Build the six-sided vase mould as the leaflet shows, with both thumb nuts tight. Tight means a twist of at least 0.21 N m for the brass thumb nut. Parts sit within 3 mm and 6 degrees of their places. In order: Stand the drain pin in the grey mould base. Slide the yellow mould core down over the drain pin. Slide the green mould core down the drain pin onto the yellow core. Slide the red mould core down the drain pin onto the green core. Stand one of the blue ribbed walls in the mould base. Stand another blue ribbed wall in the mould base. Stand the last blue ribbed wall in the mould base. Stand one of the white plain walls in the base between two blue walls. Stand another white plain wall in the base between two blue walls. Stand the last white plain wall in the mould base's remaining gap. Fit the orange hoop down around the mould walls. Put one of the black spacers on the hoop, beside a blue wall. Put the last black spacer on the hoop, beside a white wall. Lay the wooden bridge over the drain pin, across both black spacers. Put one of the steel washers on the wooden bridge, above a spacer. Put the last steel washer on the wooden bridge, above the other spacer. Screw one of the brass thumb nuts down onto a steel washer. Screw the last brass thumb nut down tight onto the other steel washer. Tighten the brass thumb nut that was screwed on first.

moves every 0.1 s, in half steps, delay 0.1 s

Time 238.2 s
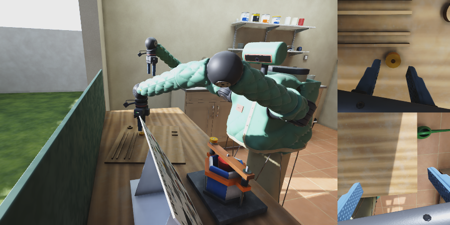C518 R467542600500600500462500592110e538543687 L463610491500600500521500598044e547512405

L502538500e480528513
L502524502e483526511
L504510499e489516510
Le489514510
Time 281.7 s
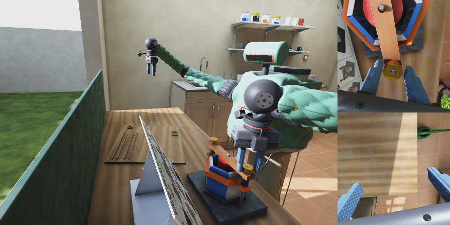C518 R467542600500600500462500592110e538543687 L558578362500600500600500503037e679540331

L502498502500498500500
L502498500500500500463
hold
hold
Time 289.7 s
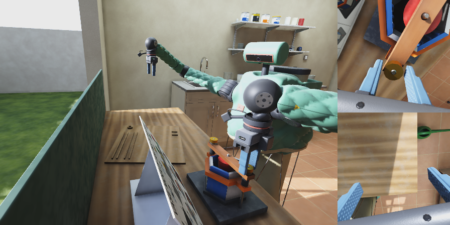C518 R467542600500600500462500592110e538543687 L558578362500600500582500557038e679541331

L502476502e490484502
L503452504e488472504
L498446512500494500500
L494454523500486500505
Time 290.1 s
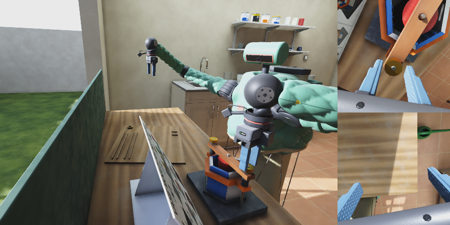C518 R467542600500600500462500592110e538543687 L557571363500600500582500558038e678537332

L489474532500476500500
L488488538500468500500
L488498540500464500497
L488500540500462500500
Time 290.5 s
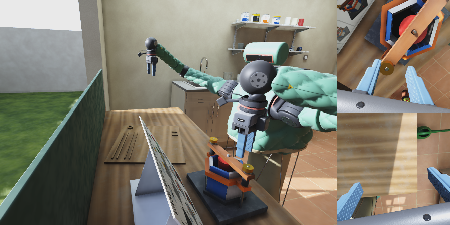C518 R467542600500600500462500592110e538543687 L555567370500600500569500573043e673532332

L488502540500462500500
L488502540500464502500e470470505
L488502540500464502500e470472505
L490500540500464500500e466476503
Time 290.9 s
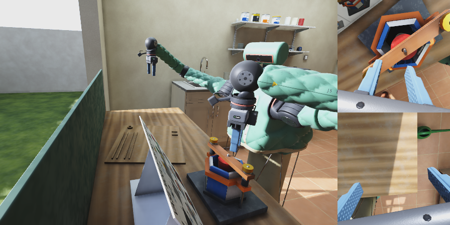C518 R467542600500600500462500592110e538543687 L551568380500600500542501591040e667527333

L488502540502464500500e464474506
L488500538502464500500
L488502538500464500500
L488502540500464502500
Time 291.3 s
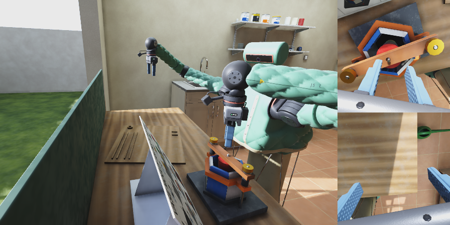C518 R467542600500600500462500592110e538543687 L548568388500600500519500598040e661522334

L488500540500464502500
L488500540500462500500
L488502540500462500500e461470510
L488502538500464500500e463472510
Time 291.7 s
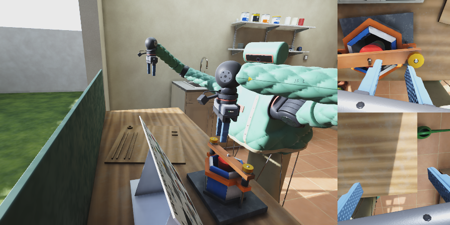C518 R467542600500600500462500592110e538543687 L545570398500600499487501599040e655517336

L490500536502466502500e465474512
L493500532502470502500
L497500519500482500500
hold
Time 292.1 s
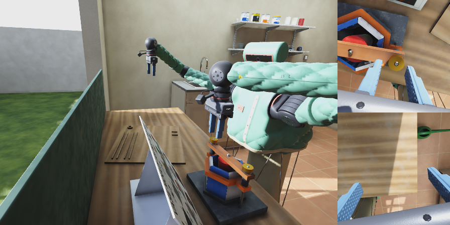C518 R467542600500600500462500592110e538543687 L543570405500600500467500594040e650512338

hold
hold
hold
hold
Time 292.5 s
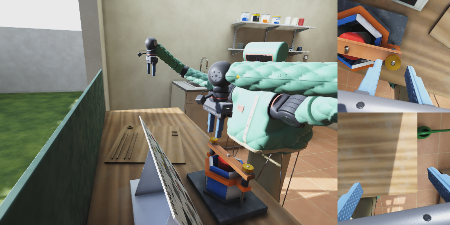C518 R467542600500600500462500592110e538543687 L543570405500600500466500594040e650512338

L504514497500498500500
L504528497500496500500
L504532497500496502500
L502526498500498502500
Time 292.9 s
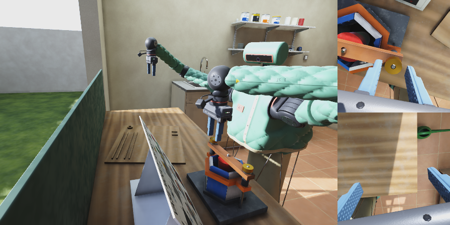C518 R467542600500600500462500592110e538543687 L543575405500600500464500593040e649514337

L504516499
hold
hold
L502496500500500500460
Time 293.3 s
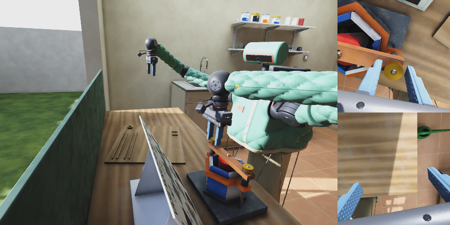C518 R467542600500600500462500592110e539543687 L543577405500600500464500593040e649515337

hold
hold
hold
hold
